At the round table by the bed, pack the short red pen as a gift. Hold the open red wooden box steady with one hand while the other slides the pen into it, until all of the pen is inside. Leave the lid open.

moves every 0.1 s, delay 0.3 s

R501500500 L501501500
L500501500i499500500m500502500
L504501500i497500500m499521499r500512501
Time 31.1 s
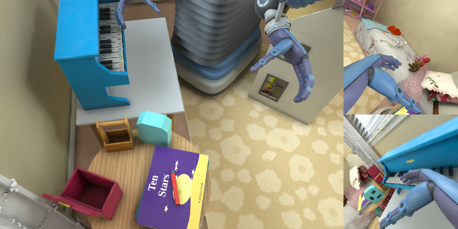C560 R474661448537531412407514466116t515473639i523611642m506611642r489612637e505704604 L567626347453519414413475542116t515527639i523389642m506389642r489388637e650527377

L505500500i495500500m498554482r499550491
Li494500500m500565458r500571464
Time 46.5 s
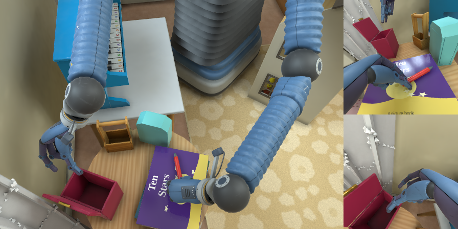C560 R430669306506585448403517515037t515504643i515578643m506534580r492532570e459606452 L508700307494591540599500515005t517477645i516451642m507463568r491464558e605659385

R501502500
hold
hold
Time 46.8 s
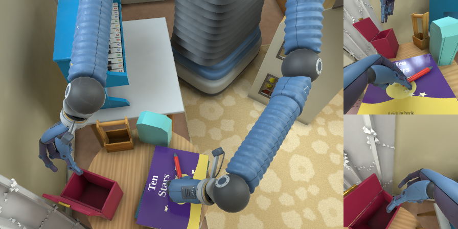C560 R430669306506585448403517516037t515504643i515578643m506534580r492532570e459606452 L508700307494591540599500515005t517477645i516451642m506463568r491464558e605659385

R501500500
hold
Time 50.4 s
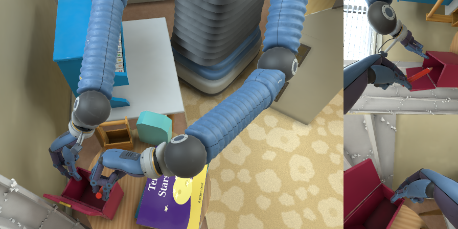C560 R431682306506585448403517516001t516528644i515552642m507535580r492532568e468611450 L459654288444569454581532450005t517477645i515450642m506463569r491465560e585656384

Rt498504500m500500496 L490523505500499497500
L487531506500499496500
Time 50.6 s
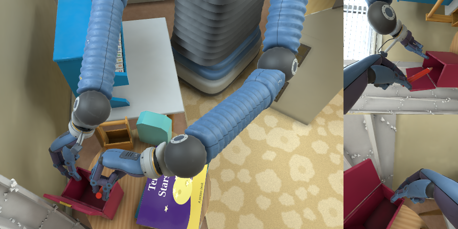C560 R431682306506585448403517516000t516529644i515552642m506536579r491532566e468611450 L459654288444569454581532450005t517477645i515450642m506463569r491465560e585656384

L485536506501498495500
L485539506501498495500
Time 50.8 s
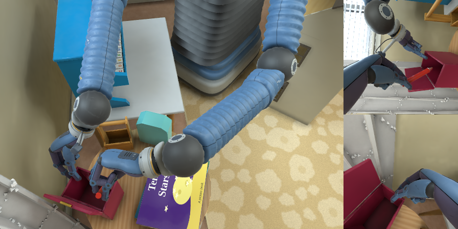C560 R431682306506585448403517516001t516529644i515552642m506536578r491533564e468611450 L458656288446570454581530451005t517477645i515450642m506463569r491465560e585656385

L487539505500498495500
L489538504500498494500
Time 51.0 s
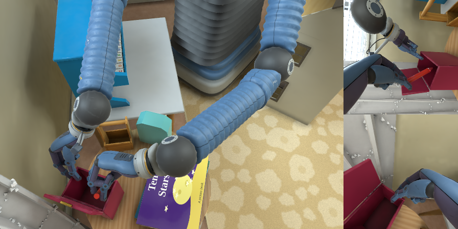C560 R431682306506585448403517516000t516529644i515552642m506536577r492533564e468611450 L455662289448572453583528451005t517477645i515450642m506463569r491465560e583657386

L492533503500498495500
L493527502500498496500t499494500
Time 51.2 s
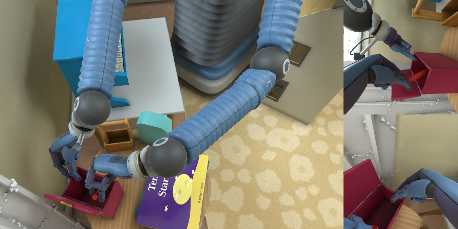C560 R431682306506585448403517516000t516529644i515552642m506536577r492533564e468611450 L452671291452574453584525453005t517477645i515450642m506463569r491465560e580658387

L496522502500499497500t499495500
L498514501500499498500
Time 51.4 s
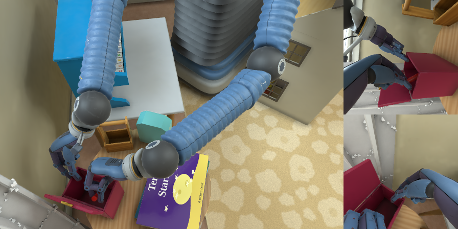C560 R431682306506585448403517516000t516529644i515552642m506536577r492533564e468611450 L450679291456576452586521454005t517477645i515450642m506463569r491465560e578659388

L500508500
hold
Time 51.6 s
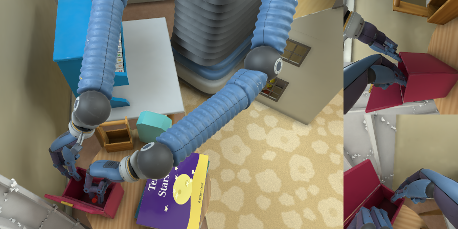C560 R431682306506585448403517516000t516529644i515552642m506536577r491533564e468611450 L448685292459577452587519455005t517477645i515450642m506463569r491465560e576660389

L501501500
hold
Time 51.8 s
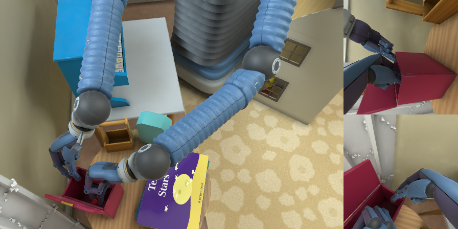C560 R431682306506585448403517516000t516529644i515552642m506536577r492533564e468611450 L448689292460578452588517456005t517477645i515450642m506463569r491465560e575660390

hold
Ri500496499m501500496r500501499 Lt499497500i500502499
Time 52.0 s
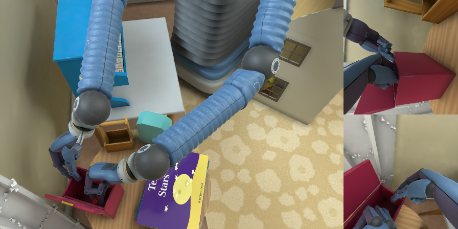C560 R431682306506585448403517516000t516529644i515552642m506536577r492533564e468611450 L448689292460578451588517456005t517477645i515450642m506463569r491465560e574660390

Lt499500500i500501500
Rt499504500 Lt500501500i500499500
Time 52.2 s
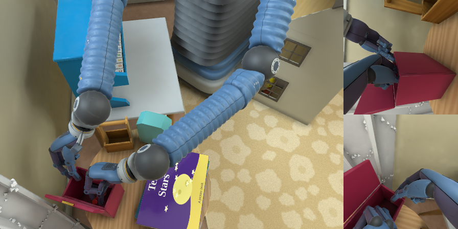C560 R431682306506585448403517516000t516529644i515552642m506536577r492533564e468611450 L448689292460578451588517456005t517477645i515450642m506463569r491465560e574660390

Lt500501500
Ri501496498 Lt500501500i500499500
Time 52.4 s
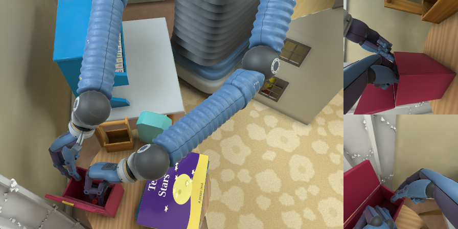C560 R431682306506585448403517516000t516529644i515552642m506536577r491533564e468611450 L447689292460578451588517456006t517477645i515450642m506463569r491465560e574660390

Rr500500499 Lt499501500i500499500
Lt499504500i500496500
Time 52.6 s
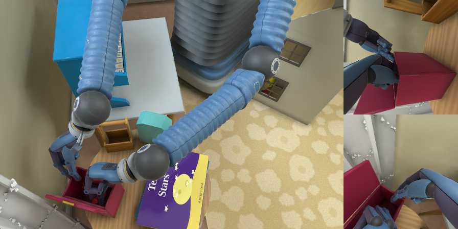C560 R431682306506585448403517516000t516529645i515552642m506536577r491534563e468611450 L447689292460578451588517456007t517478645i515449643m506463569r491465560e574660390

Li500493500m500500502r500502504
Lt498502500i500492500m500499505r500502506
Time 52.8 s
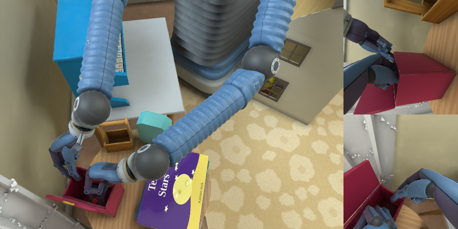C560 R431682306506585448403517516000t516529645i515552642m506536577r491534563e468611450 L448689292460578451588517456008t517479645i515448643m506463569r491465560e574660390

Lt498500500m500502508r500501507
Lt498499500m500501505r500501506
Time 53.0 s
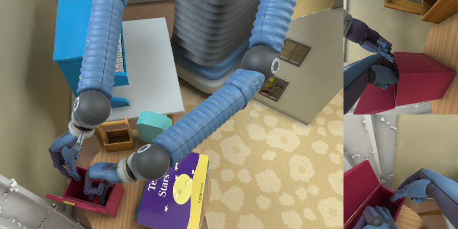C560 R431682306506585448403517516000t516529645i516552642m506536577r491534562e468611450 L448689292460578451588517456010t517480645i515447642m506464569r491465560e575660390

Lt499498500
Lt499497500m500500503r500501502
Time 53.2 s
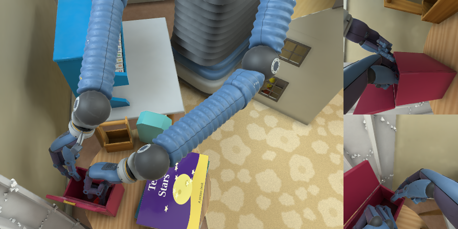C560 R431682306506585448403517516000t516529645i516552642m506536577r491534562e468611450 L448689292460578451588517456015t517482645i515441642m506463571r491467564e575660390

hold
hold
